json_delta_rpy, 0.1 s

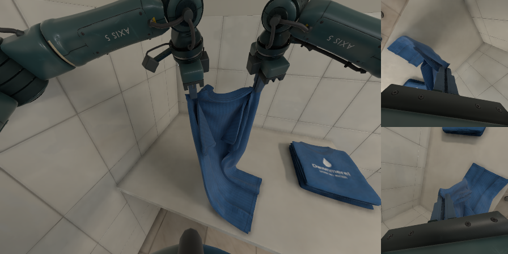R 545 -215 1292, 45 -19 -87, -89 -18 -42, 5. L 503 -7 1288, 42 -11 -90, 90 17 40, 3. Base. Head 0 36. Camera 117 0 1445, 81 0 -59, 0 -100 0

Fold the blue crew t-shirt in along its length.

{"left": {"grip": 0.04}}
